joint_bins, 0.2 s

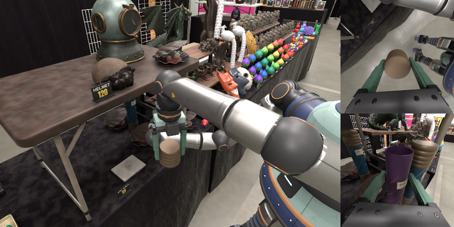R joints 36 11 -3 63 -64 -101 -95, 478 -513 939, -18 -94 -28, -98 20 -2, 67. L joints 118 -18 -114 45 132 -89 156, 468 -101 1101, -1 1 -100, -98 -17 1, 67. Torso joints 376. Camera 501 352 1542, -6 -83 -55, -100 8 0

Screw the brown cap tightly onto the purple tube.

128 128 128 124 128 129 132 87 128 128 128 128 128 128 128 184 128
